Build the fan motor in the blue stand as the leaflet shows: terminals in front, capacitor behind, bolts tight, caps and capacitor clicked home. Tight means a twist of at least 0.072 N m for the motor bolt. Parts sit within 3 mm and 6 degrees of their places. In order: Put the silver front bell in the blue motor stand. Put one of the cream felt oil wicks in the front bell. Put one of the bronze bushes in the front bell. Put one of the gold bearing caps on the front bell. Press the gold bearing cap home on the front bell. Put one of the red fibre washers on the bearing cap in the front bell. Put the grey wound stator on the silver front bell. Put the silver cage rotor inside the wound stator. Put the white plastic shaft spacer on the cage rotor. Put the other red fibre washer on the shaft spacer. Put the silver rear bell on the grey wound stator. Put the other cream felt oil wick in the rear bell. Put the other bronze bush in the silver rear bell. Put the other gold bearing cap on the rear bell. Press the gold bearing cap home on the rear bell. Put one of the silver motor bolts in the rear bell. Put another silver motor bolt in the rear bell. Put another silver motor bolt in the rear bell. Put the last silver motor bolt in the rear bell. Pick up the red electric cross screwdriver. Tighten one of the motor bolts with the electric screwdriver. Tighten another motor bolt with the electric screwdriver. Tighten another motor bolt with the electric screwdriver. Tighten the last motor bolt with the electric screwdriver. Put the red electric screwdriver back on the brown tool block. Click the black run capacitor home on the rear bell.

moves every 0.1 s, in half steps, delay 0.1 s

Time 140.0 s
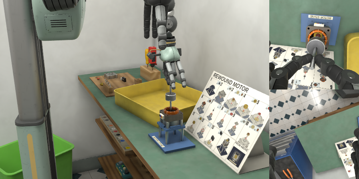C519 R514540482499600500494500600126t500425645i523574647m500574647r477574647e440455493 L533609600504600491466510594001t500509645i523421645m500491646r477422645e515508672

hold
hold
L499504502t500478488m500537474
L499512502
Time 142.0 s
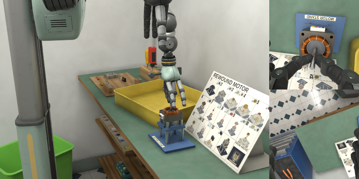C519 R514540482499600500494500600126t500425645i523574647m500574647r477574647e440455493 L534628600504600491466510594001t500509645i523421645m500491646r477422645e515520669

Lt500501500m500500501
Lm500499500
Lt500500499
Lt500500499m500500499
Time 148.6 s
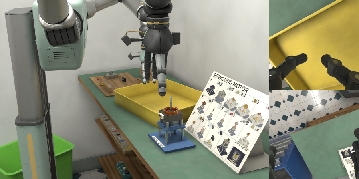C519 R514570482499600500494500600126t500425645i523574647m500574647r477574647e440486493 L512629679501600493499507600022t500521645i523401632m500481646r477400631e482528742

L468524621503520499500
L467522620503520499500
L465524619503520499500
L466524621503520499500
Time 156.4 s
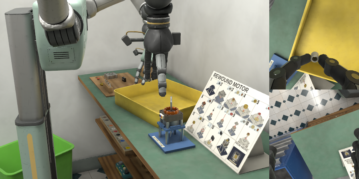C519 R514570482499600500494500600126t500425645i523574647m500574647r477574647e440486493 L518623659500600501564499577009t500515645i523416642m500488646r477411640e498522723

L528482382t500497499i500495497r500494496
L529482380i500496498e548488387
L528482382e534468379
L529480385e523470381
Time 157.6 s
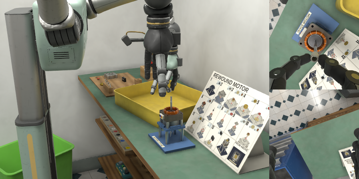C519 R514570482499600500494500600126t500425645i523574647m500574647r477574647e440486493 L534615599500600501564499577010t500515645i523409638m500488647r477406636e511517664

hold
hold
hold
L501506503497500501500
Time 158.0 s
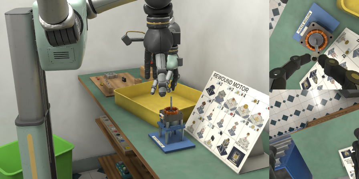C519 R514570482499600500494500600126t500425645i523574647m500574647r477574647e440486493 L534615599500600501564499577010t500515645i523409638m500488646r477407637e511517664

L504512505492500502500
L505516508
L502514508496500500500
L500512504497500501500
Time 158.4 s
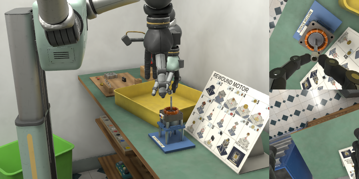C519 R514570482499600500494500600126t500425645i523574647m500574647r477574647e440486493 L535618599499600497564503577010t500515645i523409638m500488646r477407637e512520668

L499508502
hold
hold
hold
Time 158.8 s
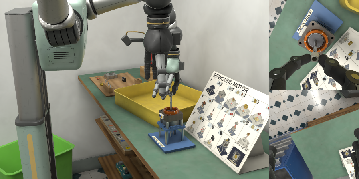C519 R514570482499600500494500600126t500425645i523574647m500574647r477574647e440486493 L535619599499600496564504577010t500515645i523409638m500488646r477407637e512521668

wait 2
L495498504
hold
L496500502
L497502501
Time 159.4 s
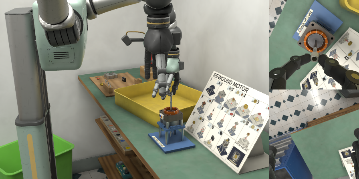C519 R514570482499600500494500600126t500425645i523574647m500574647r477574647e440486493 L535619599499600496564503577010t500515645i523409638m500488646r477407637e512521668

L499504502
L498504503
L496504502
hold
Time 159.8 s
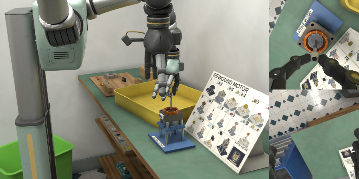C519 R514570482499600500494500600126t500425645i523574647m500574647r477574647e440486493 L535620599499600496564503577010t500515645i523409638m500488646r477407637e512522668

hold
hold
L498504503
L498512503
L499522502
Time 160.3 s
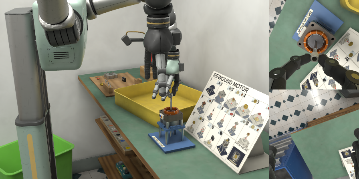C519 R514570482499600500494500600126t500425645i523574647m500574647r477574647e440486493 L535621599499600496564504577010t500515645i523409638m500488646r477407637e513523668

L499530502
L497538501e503518488
L497542501
L498538503
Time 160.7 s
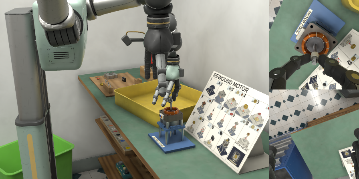C519 R514570482499600500494500600126t500425645i523574647m500574647r477574647e440486493 L535629599499600496564503576010t500515645i523409638m500488646r477407637e513527666

L498534503
L498524503
L497514501
L497506501
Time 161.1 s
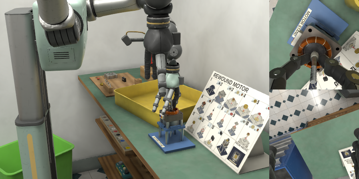C519 R514570482499600500494500600126t500425645i523574647m500574647r477574647e440486493 L535635599499600496564504577010t500515645i523409638m500488646r477407637e514531665

hold
hold
Lt500498500m500504499r500498498
Lt500499500m500501500r500499499
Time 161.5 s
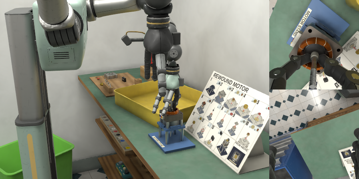C519 R514570482499600500494500600126t500425645i523574647m500574647r477574647e440486493 L535636599499600496564504577010t500515645i523409638m500488646r477407638e514531665

Lt500501500m500499500r500499500
hold
Lt500501500m500499500
Lt500502500m500499500r500499499
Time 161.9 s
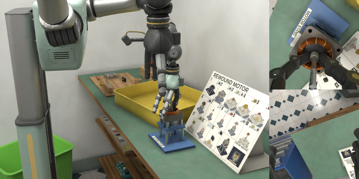C519 R514570482499600500494500600126t500425645i523574647m500574647r477574647e440486493 L535636599499600496564504577012t500516645i523409638m500486647r477408638e514531665

Lt500503500m500498500
hold
Lt500504500
hold
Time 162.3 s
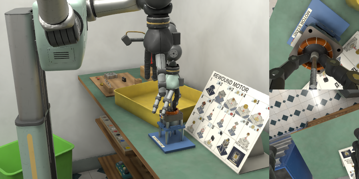C519 R514570482499600500494500600126t500425645i523574647m500574647r477574647e440486493 L535636599499600496564504576015t500517644i523409638m500485647r477407637e514531665

hold
Lt500504501
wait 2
L498474503t500504501
L498448503
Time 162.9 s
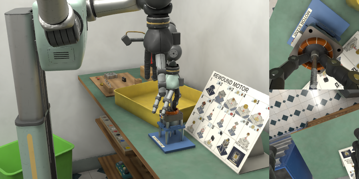C519 R514570482499600500494500600126t500425645i523574647m500574647r477574647e440486493 L535636599499600496564504576015t500518644i523409638m500485647r477407637e514531665

L497422501t500501501i500496497m500499500r500496498
L496406502t500498500i500492495r500493495
L496410502i500491493m500499500r500493494
L495426501i500493494m500499500r500495495e487454499
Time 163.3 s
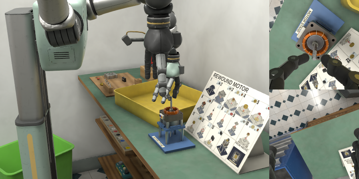C519 R514570482499600500494500600126t500425645i523574647m500574647r477574647e440486493 L535618599499600496564503577018t500520645i523404635m500484647r477403634e512519669

L497458501i500495496
L499486502
hold
hold
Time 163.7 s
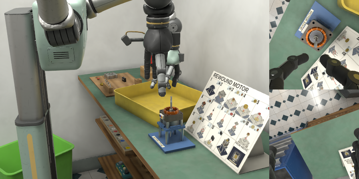C519 R514570482499600500494500600126t500425645i523574647m500574647r477574647e440486493 L535611599499600496564503577018t500519645i523398629m500483647r477403634e511516669

Lr500496497
L496498502
B500498505
Lr500496496 B502493519
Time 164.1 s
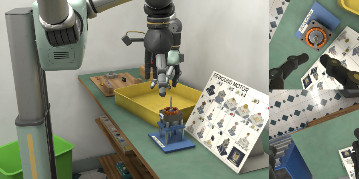C519 R514570482499600500494500600126t500425645i523574647m500574647r477574647e440486493 L535611599499600496564503577018t500519645i523398630m500483647r477401633e510516669

B503487537
Lr500496497 B504484546
B504484545
Li500500499 B503488533
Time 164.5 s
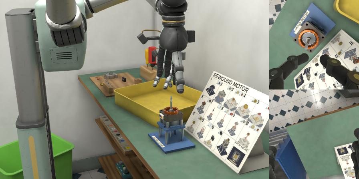C519 R530571488499600500483500598126t500425645i523574647m500574647r477574647e458486491 L538611607499600496555503583018t500519645i523398630m500483647r477400631e505516674

Lr500499499
Li500499499
Li500496496
Li500496496
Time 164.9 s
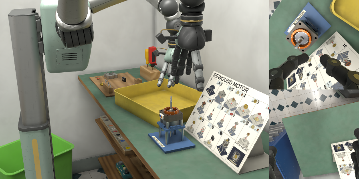C519 R535570491499600500479500598126t500425645i523574647m500574647r477574647e460485491 L538611610500600496552503585018t500519645i523400632m500483647r477397629e504515675

hold
Li500496497
hold
Li500497497
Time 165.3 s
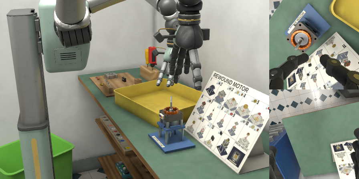C519 R535571491499600500479500598126t500425645i523574647m500574647r477574647e461486491 L539611610499600496552504585018t500519645i523399630m500483647r477398629e504516675

Li500499499
hold
L494500506t500502500m500498500
L490504522t500504500m500496500
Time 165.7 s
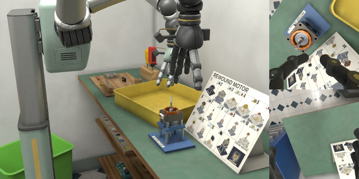C519 R535570491499600500479500598126t500425645i523574647m500574647r477574647e460486491 L538611610500600496552503585018t500519645i523397629m500483647r477398629e504516675

L481508540
L470512566
L460516588
L451520603e477504591
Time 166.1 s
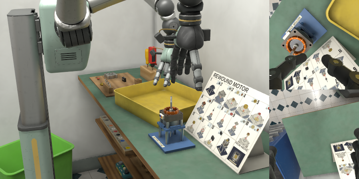C519 R535571490499600500479499598126t500425645i523574647m500574647r477574647e460486491 L534613621500600496552503585025t500522645i523397629m500479647r477398629e502516689

L446524612e468504597
L446524615e460508599
L445526616503500499500e453512600
L446526615e446514596
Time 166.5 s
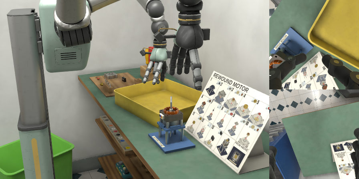C519 R535570491499600500479500598126t500425645i523574647m500574647r477574647e460486491 L523619645500600496552504585026t500523645i523397629m500479647r477398629e493518712

L448524616e437512591
L446524619e426516594
L444524618e419520587
L443526620e410522582
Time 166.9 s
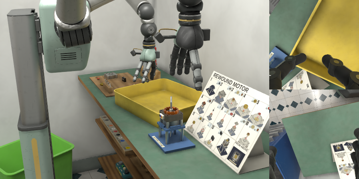C519 R535570491499600500479500598126t500425645i523574647m500574647r477574647e460486491 L511624670500600497552503585026t500523645i523397629m500479647r477398629e477521733

L446526615502500501500e408526574
L446524615e400528567
L444524615503500499500e390532561
L443526617
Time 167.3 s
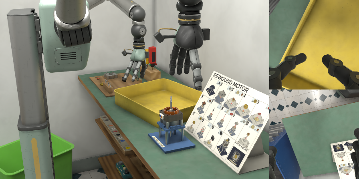C519 R535570491499600500479500598126t500425645i523574647m500574647r477574647e461486491 L502629691500600497552503585026t500523645i523397629m500479647r477398629e460526745

L441526616e377554544
L442524614
L441526616
L444526615503500499500
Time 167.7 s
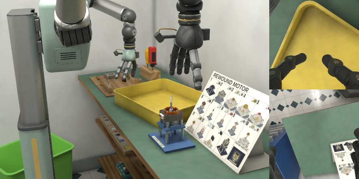C519 R535570491499600500479500598126t500425645i523574647m500574647r477574647e461486491 L488636719500600497552503585026t500523645i523397629m500479647r477398629e426539756

L443526613
L441526612
L440526613
Re503500502 L441524612e442514489
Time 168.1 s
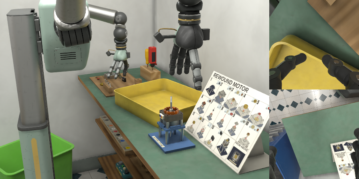C519 R535570491499600500479500598126t500425645i523574647m500574647r477574647e461486491 L476642744500600497552502585026t500523645i523397629m500479647r477398629e406548755

L441524612503500499500
L442524610
L444524611
L441526612503500499500
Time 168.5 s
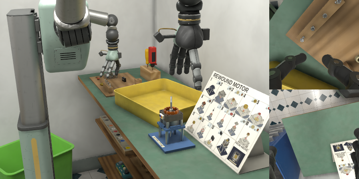C519 R535570491499600500479500598126t500425645i523574647m500574647r477574647e461486491 L464648769500600498552502585026t500523645i523397629m500479647r477398629e398548753

L443524608
L442524610
L441524612
L441524612504500500500
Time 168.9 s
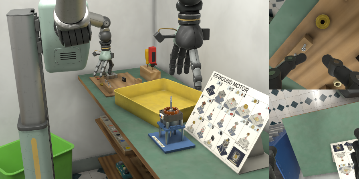C519 R535570491499600500479500598126t500425645i523574647m500574647r477574647e461486491 L451653793500600498552501585026t500523645i523397629m500479647r477398629e401548754

L443524608
L447524599
L454520589
L465512568
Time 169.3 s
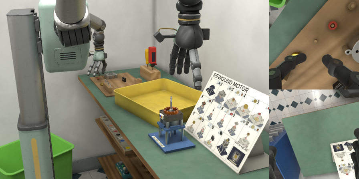C519 R535570491499600500479500598126t500425645i523574647m500574647r477574647e461486491 L439659816500600499552501585026t500523645i523397629m500479647r477398629e416550756

L474508548
L486504524
hold
hold
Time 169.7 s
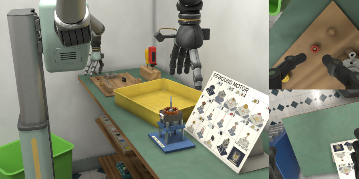C519 R535570491499600500479500598126t500425645i523574647m500574647r477574647e461486491 L435661825500600499552501585026t500523645i523397629m500479647r477398629e424555756

hold
hold
hold
L499498497
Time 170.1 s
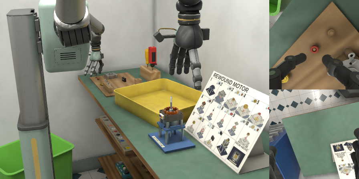C519 R535570491499600500479500598126t500425645i523574647m500574647r477574647e461486491 L435661825500600500552500585026t500523645i523397629m500479647r477398629e423555756

L500496496
L500496496
hold
hold
